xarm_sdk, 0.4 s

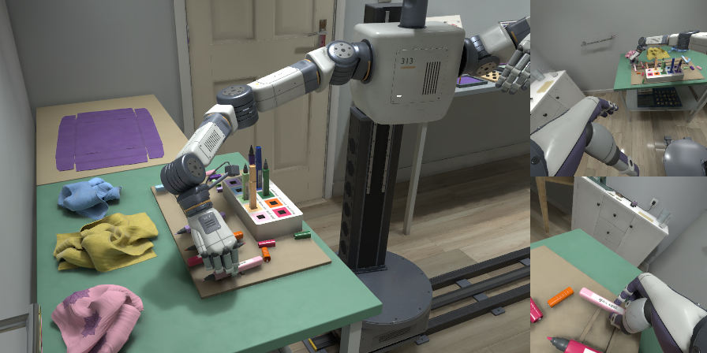R 548 -615 832, -5 17 -98, 95 31 0, 5, tips 15 32 125, 15 60 126, 7 43 74, -10 40 65, -21 39 59. L 401 79 1164, -31 -16 -94, -60 80 6, 96, tips 15 12 123, 21 -106 124, 4 -106 125, -13 -107 122, -28 -104 102. Base. Camera 1357 -707 1456, -87 18 -45, 20 98 0
right.set_servo_cartesian([548.0, -615.1, 831.7, -180.0, -10.0, 108.0])
right.set_gripper_position(42)
right.move_thumb(15.0, 32.0, 124.6)
right.move_index(15.5, 60.0, 125.9)
right.move_middle(6.6, 43.5, 73.6)
right.move_ring(-9.6, 40.2, 65.5)
right.move_little(-21.5, 39.3, 59.1)
left.set_servo_cartesian([400.5, 79.0, 1163.8, 176.5, -20.0, -141.7])
left.set_gripper_position(850)
left.move_thumb(15.0, 12.0, 123.1)
left.move_index(21.1, -105.6, 124.2)
left.move_middle(4.0, -106.2, 125.3)
left.move_ring(-12.5, -106.9, 121.5)
left.move_little(-28.1, -104.4, 102.2)
base.move(0.0, 0.0, 0.0)

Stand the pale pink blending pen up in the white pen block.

right.set_servo_cartesian([543.6, -612.8, 847.7, -179.9, -6.9, 108.0])
right.set_gripper_position(0)
right.move_thumb(16.0, 41.0, 122.6)
right.move_index(16.5, 51.0, 123.9)
right.move_middle(6.6, 43.6, 68.4)
right.move_ring(-9.6, 40.1, 60.2)
right.move_little(-20.9, 39.4, 54.9)
left.set_servo_cartesian([400.7, 78.9, 1163.8, 176.5, -20.0, -141.7])
